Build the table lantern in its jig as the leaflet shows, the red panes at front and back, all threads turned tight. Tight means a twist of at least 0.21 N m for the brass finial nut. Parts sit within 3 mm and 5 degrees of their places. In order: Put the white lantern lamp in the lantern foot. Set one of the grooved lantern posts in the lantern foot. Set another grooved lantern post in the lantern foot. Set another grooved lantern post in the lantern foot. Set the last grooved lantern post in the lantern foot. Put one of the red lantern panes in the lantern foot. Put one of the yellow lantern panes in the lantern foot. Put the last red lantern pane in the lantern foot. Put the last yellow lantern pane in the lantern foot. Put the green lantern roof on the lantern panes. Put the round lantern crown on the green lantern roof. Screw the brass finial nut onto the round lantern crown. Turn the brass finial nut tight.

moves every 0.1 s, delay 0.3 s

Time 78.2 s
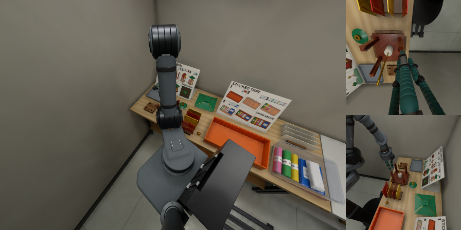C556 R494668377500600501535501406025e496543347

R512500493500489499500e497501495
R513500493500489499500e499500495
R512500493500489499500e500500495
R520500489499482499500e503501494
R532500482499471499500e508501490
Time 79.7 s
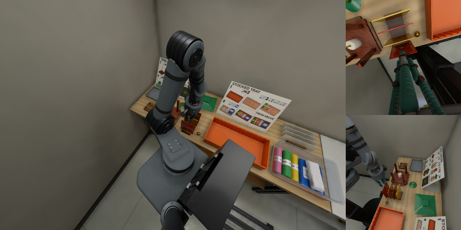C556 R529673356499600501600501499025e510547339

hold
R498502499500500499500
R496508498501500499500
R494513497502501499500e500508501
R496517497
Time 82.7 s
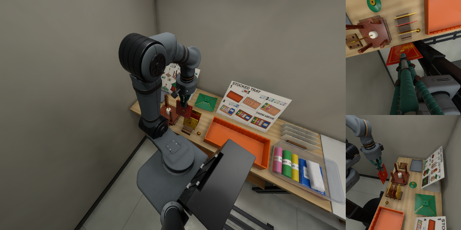C556 R512637364501600501600499500007e481539318

R454497529e488505517
R465498528
R477500525
R490507517
R500512509
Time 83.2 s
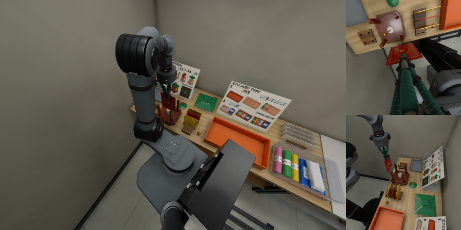C556 R488635379501600499600499500007e476542326

R502509503
hold
hold
hold
R498501499
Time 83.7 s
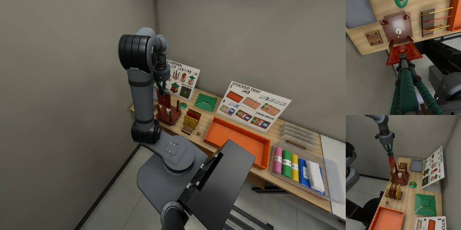C556 R484639385500600500600500500007e476544331

R497501498
R497501498
R498502499500500499500
R499504500
R500506500
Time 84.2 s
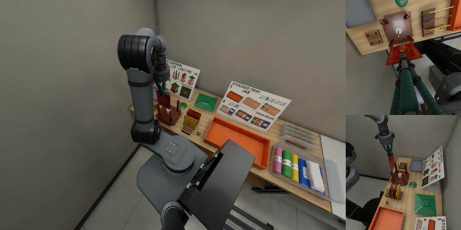C556 R484639385500600500600500500007e476544330

R500507500
R500507499
R500504499
hold
hold
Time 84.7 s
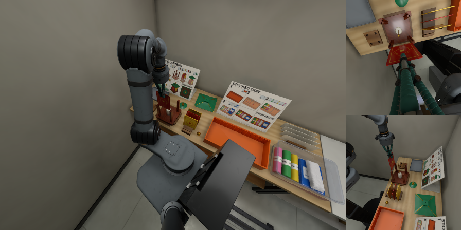C556 R483642385501600500600499500007e475544331

R500511500
R500524500
R500533501
R500536501
R500537500
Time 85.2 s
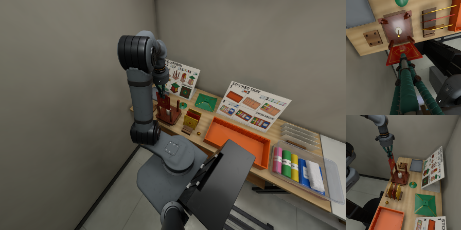C556 R483646385501600500600499500007e475545334

R501537500
R500537500
R500536500
R500529500
R500521499
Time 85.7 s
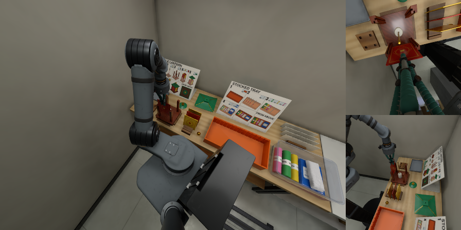C556 R483666385501600500600499500007e477552344

R500515499
R500510500
R500505500
hold
hold
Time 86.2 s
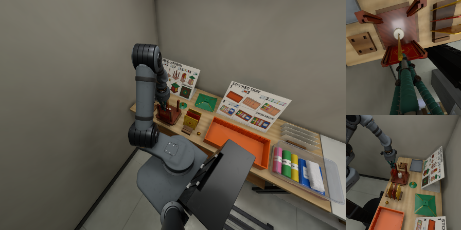C556 R483679385501600500600499500007e477558350

hold
R500500500500500500518
hold
hold
hold
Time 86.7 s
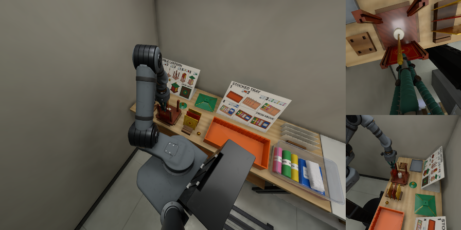C556 R483680385501600500600499500009e477558350

hold
hold
R500494500
R500482500
R507473497
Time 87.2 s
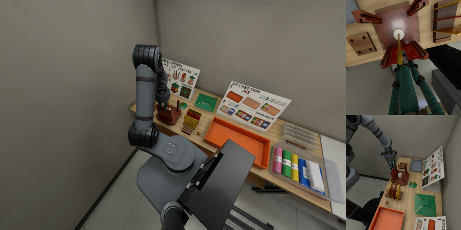C556 R483680385501600500600499500025e477558350

R520471492
R535479487
R546491483
R552499481
R553501480499499500500
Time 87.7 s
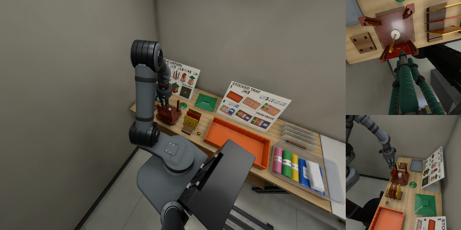C556 R491668382501600501600499500026e481551342

R553501480
R553501479
R551503480
R547507482
R535513487
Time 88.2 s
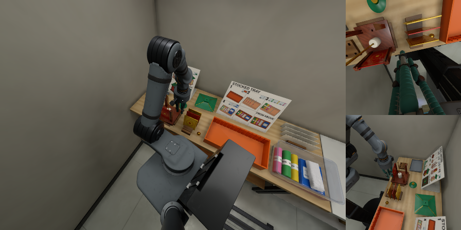C556 R519668371500600501600500501026e497549340

R519517493
R506515497
Re501507501
R500501500
hold
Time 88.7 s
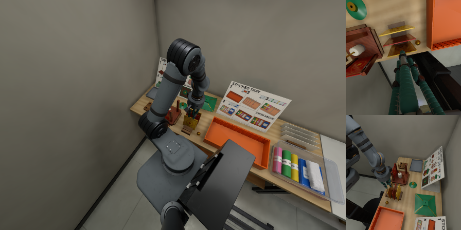C556 R534674365499600500600501501026e509552342

hold
hold
R498511502498500501500
R496520503496501502500
R498523503
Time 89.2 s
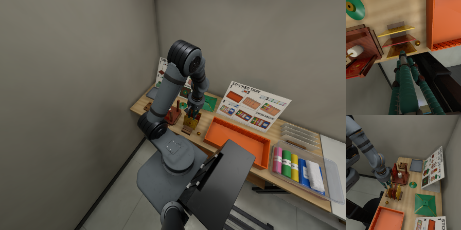C556 R535675365500600500600500501026e509553342

R500520501499500501474
R500512499
R500504499
R500501500
hold
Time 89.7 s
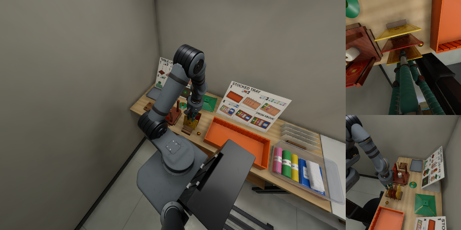C556 R534684366497600496600503501018e515559348

hold
R500489500
R500475500
R500461500
R499453500500501500500
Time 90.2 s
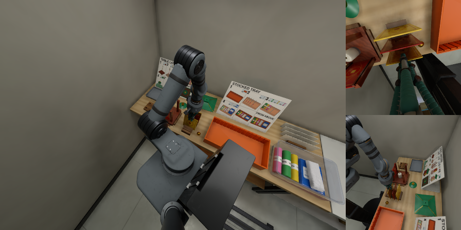C556 R534683366498600496600502501008e514558347

R499449500500504500500
R500449500500509500500
R499450501500522500500
R496453505499535499500
R485461514499541499500
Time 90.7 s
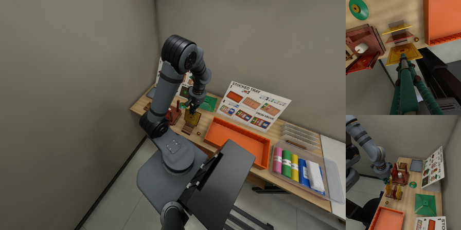C556 R534658366498600497600501494007e503546336

R473471524500543499500
R465481532501544499500
R462487534501544500500
R463490533501542500500
R465491532502540500500
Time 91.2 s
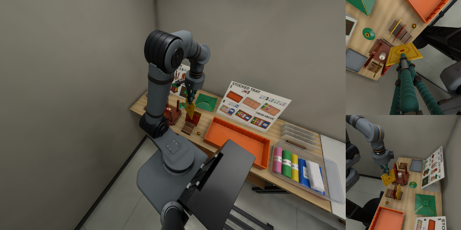C556 R524639375500600498570499428007e493543332

R469494526502534500500
R474498519502527500500
R485505511501518500500
R494511505501510500500
R499509501
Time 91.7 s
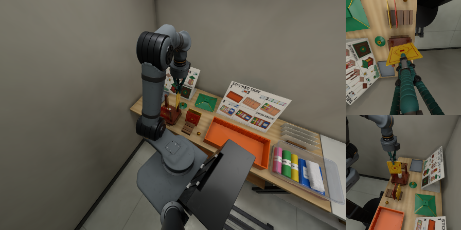C556 R507636390500600499510499400007e486545337

hold
R500500500500500500500
R500500500
R500500500
R498500501
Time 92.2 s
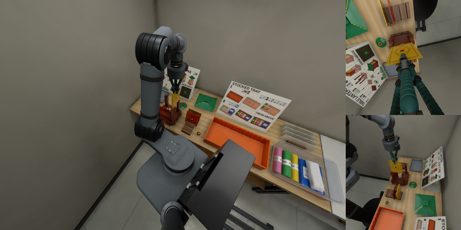C556 R505639391500600500501500400007e486546339

R495500501
R496501501499500499500
R498503501
R499504501
R500505500
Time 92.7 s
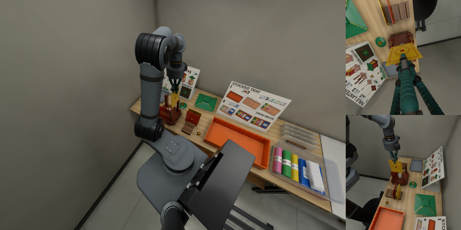C556 R504639391501600499500499400007e485546339

R500507499
R500507500
R500504500
hold
hold
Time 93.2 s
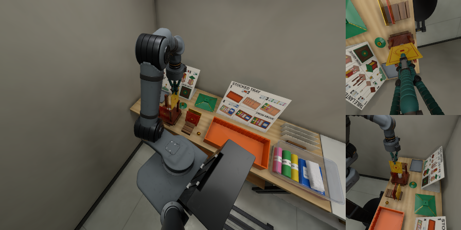C556 R503642391501600499500499400007e485547340

R500511500
R500524500
R500533500
R500536500
R500537500e502516511
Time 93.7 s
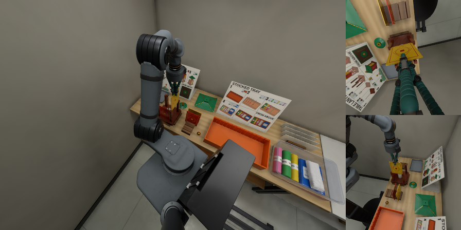C556 R503648391501600499501499400007e486548342

R500537500
R500537500
R500536500
R500529500
R500521500
